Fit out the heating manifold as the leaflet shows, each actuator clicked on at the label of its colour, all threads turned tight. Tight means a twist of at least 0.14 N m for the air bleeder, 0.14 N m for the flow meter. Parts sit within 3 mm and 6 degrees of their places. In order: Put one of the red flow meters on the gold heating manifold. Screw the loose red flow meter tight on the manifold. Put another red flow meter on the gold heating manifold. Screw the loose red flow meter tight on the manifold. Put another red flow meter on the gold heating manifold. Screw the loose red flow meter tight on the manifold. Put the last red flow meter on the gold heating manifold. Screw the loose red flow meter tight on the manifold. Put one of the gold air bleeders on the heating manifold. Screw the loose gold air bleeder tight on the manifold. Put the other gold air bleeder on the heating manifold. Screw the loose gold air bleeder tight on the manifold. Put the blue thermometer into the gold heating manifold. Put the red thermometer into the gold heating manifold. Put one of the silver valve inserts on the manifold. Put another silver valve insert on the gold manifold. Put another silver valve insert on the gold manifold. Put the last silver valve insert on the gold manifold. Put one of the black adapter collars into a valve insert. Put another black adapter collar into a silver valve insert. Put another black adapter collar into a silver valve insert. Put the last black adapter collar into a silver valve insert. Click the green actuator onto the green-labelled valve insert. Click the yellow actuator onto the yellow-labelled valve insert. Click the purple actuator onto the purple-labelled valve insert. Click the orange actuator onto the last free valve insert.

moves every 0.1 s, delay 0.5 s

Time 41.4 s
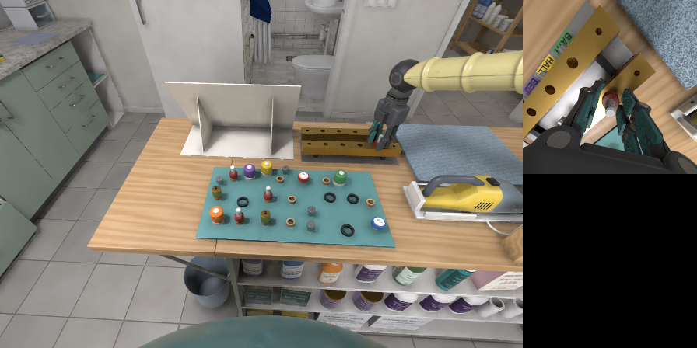C546 R604637424500600500546500411032e647534320

R499499500500552500500e490486502
R499499499500552499500
R499499499500553499500e489486503
R499499499500554500500
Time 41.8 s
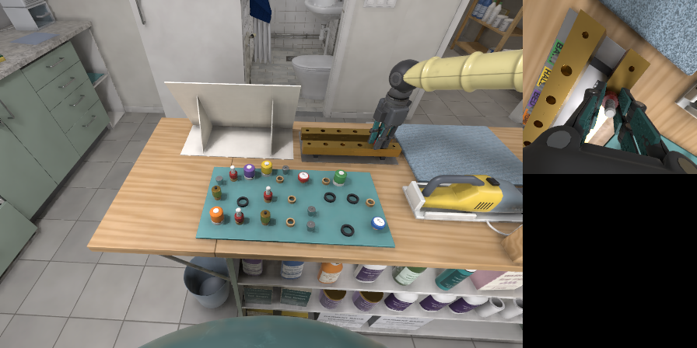C546 R604637424500600500506500400023e645532321

R499499499500554500500
R499499499500553499500e482482505
R499499499499554499500
R499499499499554500500e479483506
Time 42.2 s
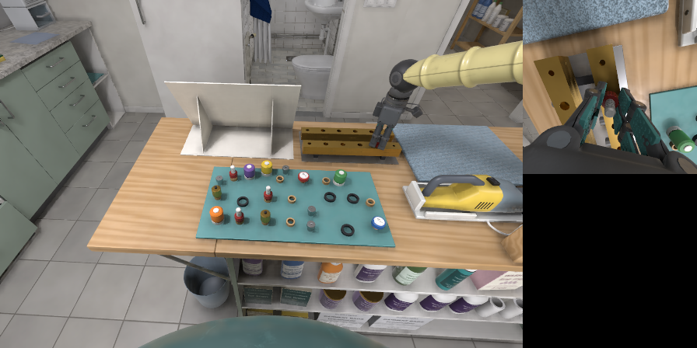C546 R604637423500600500432500427023e641525322

R498499499500556500500
R498499499499556500500e475482507
R498499499499556500500
R498499499499557500500e472483508
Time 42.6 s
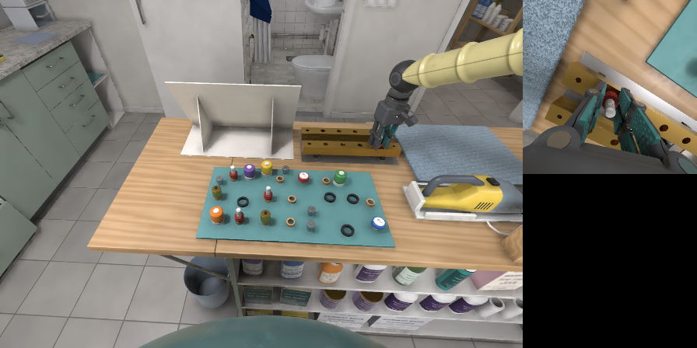C546 R604637424500600500400500500023e633518324

R498499499499556499500
R498499499499556499500e468485509
R498498499499555499500
R499498500499552500500
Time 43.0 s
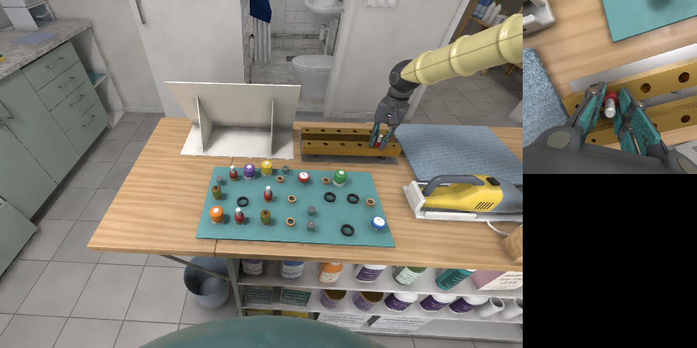C546 R604637423500600500435500576023e622510327

R498498500499548500500e469491508
R498498500500541499500
R499498500500533499500
R499498500500521500500
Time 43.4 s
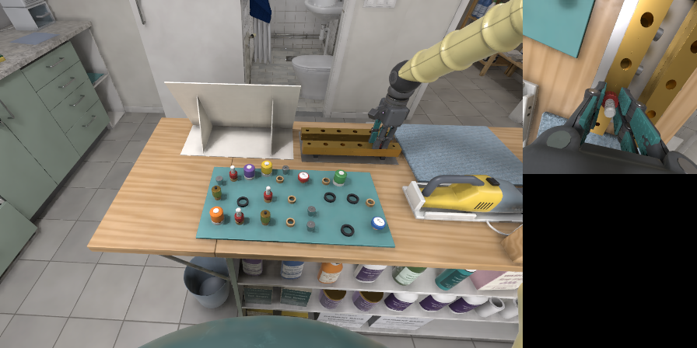C546 R604638423500600500514500599023e609503331

hold
R499498500500502500500
hold
R499498500500501500510
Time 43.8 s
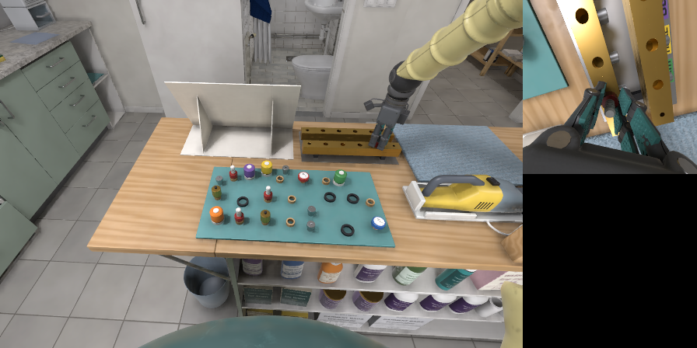C546 R604638423500600500569500573024e597500334

hold
hold
hold
hold
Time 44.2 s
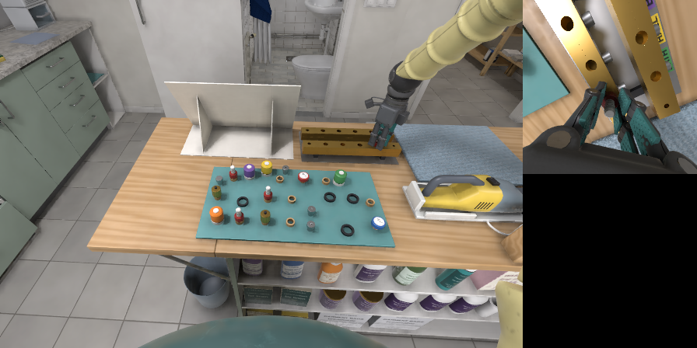C546 R604638423500600500574500568023e596500335

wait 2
R499489499e503495495
R499477499500498500500e503489490
R498467498500492500500e503485486
R495464497500485500513e506483483
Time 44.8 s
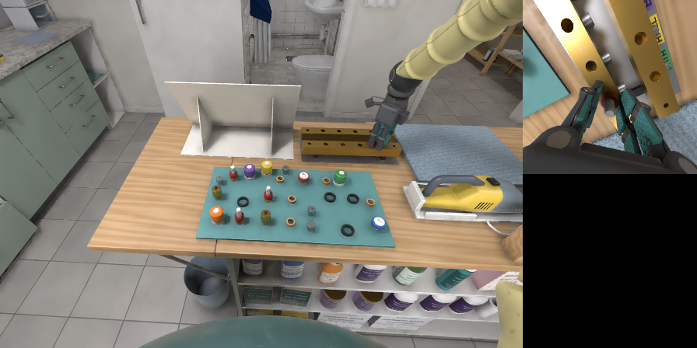C546 R604637424500600500574500567033e596499334

R486468493500477500500e509484482
R476475488500470500500e509485482
R464484481499466500500e504485483
R453492475499466500500e500486485
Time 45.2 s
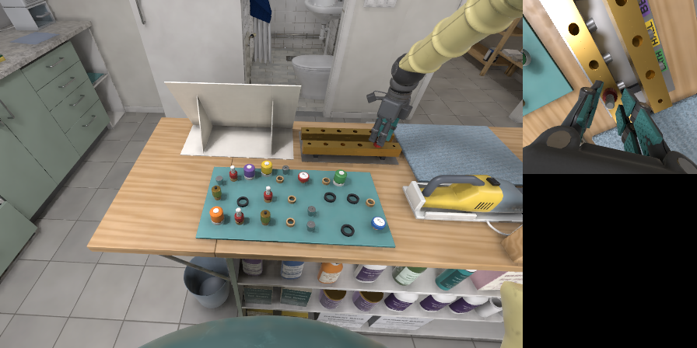C546 R604629423500600500570500571033e597495330

R446499472500466500500e497488489
R445504471500466500500e496491492
R446509471500467500500e495495497
R446511471499467501500e495498500
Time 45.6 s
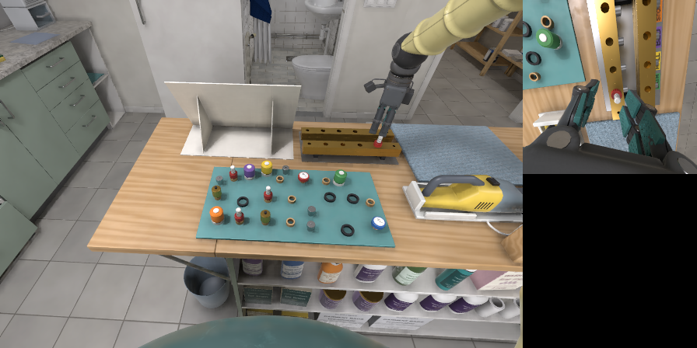C546 R594618418500600500535500594046e599488322

R445510471499466501500e493499502
R445510471500467500500e492500504
R445511471500467500500
R447511472499467501500
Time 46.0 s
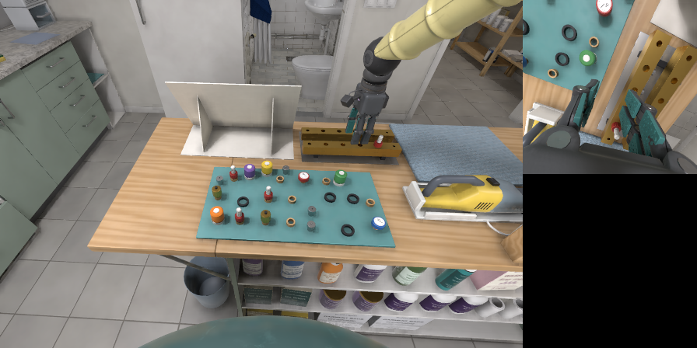C546 R571619406501600500483500599046e597483319

R449510473499467501500e490506509
R452510475500467501500e492507511
R457509477500466501500
R462508480499468501500
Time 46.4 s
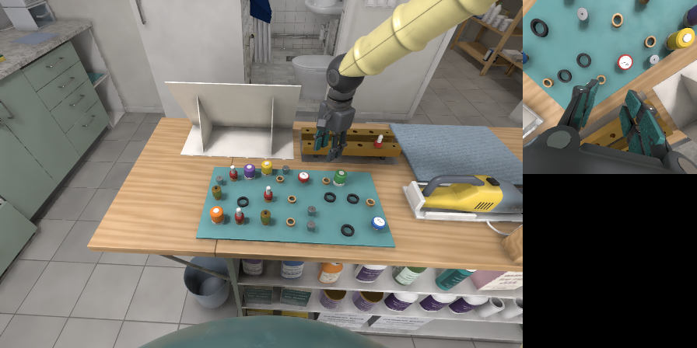C546 R546624393501600501436500577046e592483320

R467508482499474501500
R471506485500481501500e491507509
R476506487500490500500e489504507
R481505489
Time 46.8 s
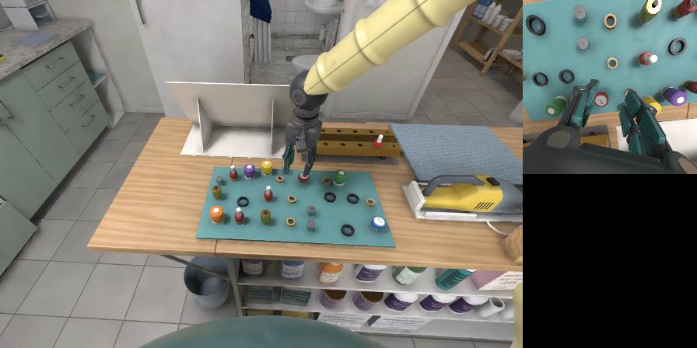C546 R525629382501600501406500535046e587485325

R486504492
R490504495
hold
R499501499
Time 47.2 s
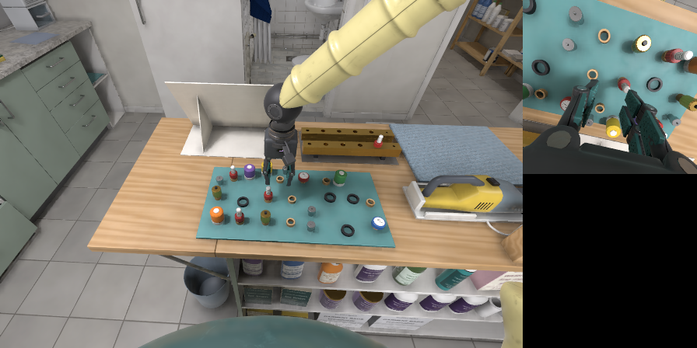C546 R512632375501600500400501506046e581487329

hold
hold
R499506500
R499513501
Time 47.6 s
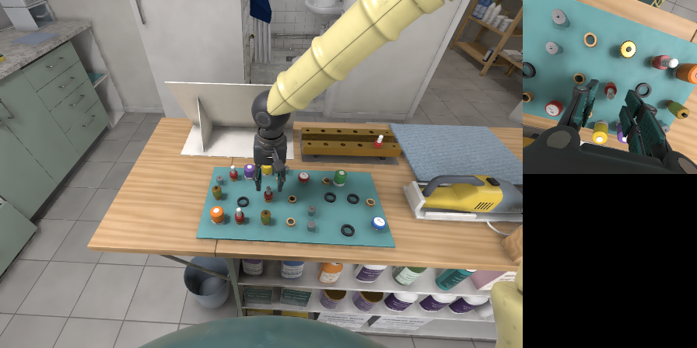C546 R508634372501600500400501506046e577487330

R499518501
R499518500
R500516499
R500513499e497508507
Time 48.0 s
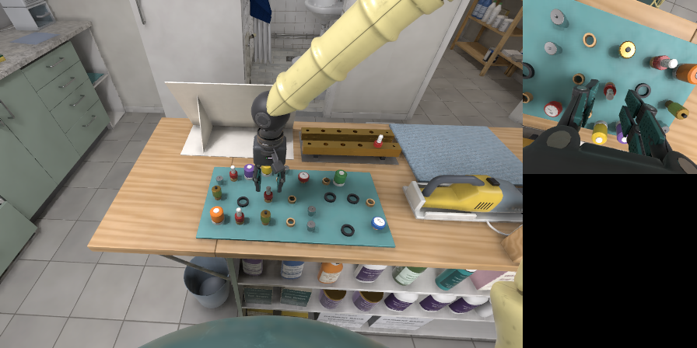C546 R508635372500600500400500506046e576487330

R500511500e499507506
R500508501500500500460e497504504
R500503500500500500460e498501502
R500500499500500500460e499500500
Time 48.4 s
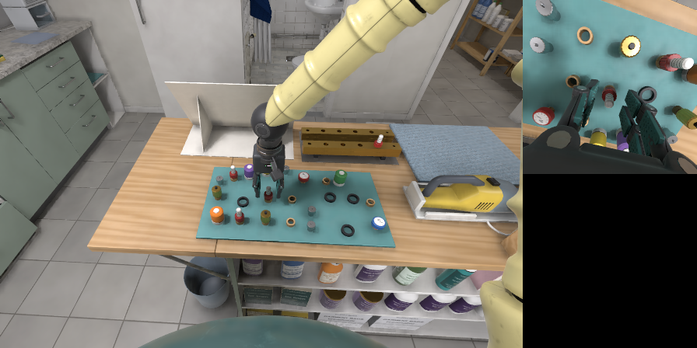C546 R507642372500600500400500506046e572490334

R500500499500500500475
hold
hold
hold
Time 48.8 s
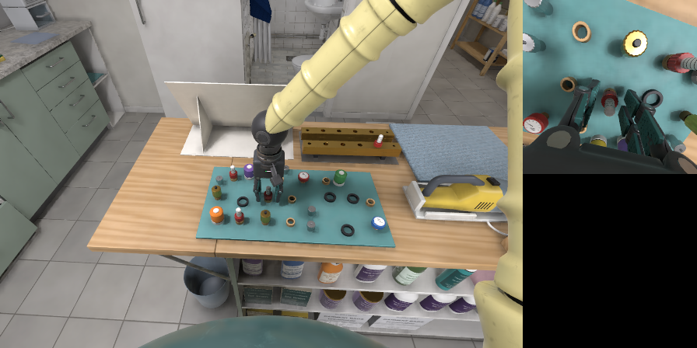C546 R507646372500600500400500506024e571493336

hold
R499489500
R501478501500498501500
R509473505500488501500
R519476511500476500500e546506495
R529482519500466500500e557516498
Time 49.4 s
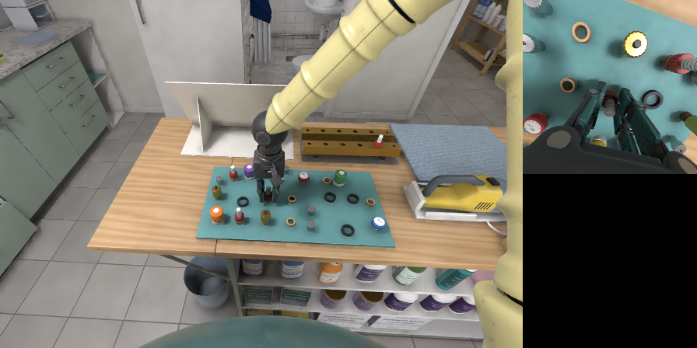C546 R508646372501600500400501506024e571493336

R536487524500459500500e561524499
R538490524500456500500e559527498
R540491525500456499500e554527496
R540492525500457499500e548527495
